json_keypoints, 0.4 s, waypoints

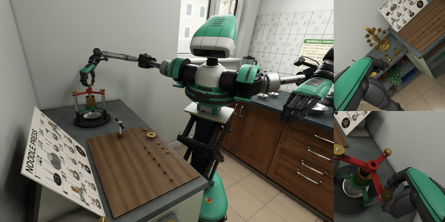R 374 -722 234, 1 0 -100, 100 10 1, 27, tips 15 26 124, 23 67 125, 7 69 125, -10 40 66, -22 39 59. L 322 411 322, 1 0 -100, -87 50 -1, 96, tips 15 12 123, 21 -106 124, 4 -106 125, -13 -107 122, -28 -104 102. Base. Camera 1003 339 539, -77 -51 -39, -57 82 5
{"right": {"points": [373.5, -721.9, 353.5, 350.6, -724.3, 233.4, 397.8, -719.6, 233.7], "thumb": [15.4, 25.6, 124.2], "index": [23.4, 67.4, 125.4], "middle": [6.7, 68.6, 125.0], "ring": [-10.2, 39.9, 65.8], "little": [-21.7, 39.0, 59.5]}, "left": {"points": [321.3, 410.6, 441.6, 271.9, 439.4, 321.2, 372.5, 381.6, 322.0], "thumb": [15.1, 12.0, 123.1], "index": [21.1, -105.7, 124.2], "middle": [4.0, -106.2, 125.3], "ring": [-12.5, -106.9, 121.5], "little": [-28.1, -104.4, 102.2]}, "base": [0.0, 0.0, 0.000]}

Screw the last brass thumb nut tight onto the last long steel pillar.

{"right": {"points": [372.0, -723.4, 353.4, 359.8, -729.1, 233.4, 385.1, -718.4, 233.4], "thumb": [16.3, 40.1, 120.5], "index": [22.7, 59.7, 123.4], "middle": [5.5, 61.7, 122.9], "ring": [-10.2, 40.4, 63.3], "little": [-20.7, 38.9, 57.5]}, "left": {"points": [321.0, 411.6, 441.3, 271.6, 440.3, 320.9, 372.2, 382.6, 321.7]}, "base": [0.0, 0.1, 0.000]}
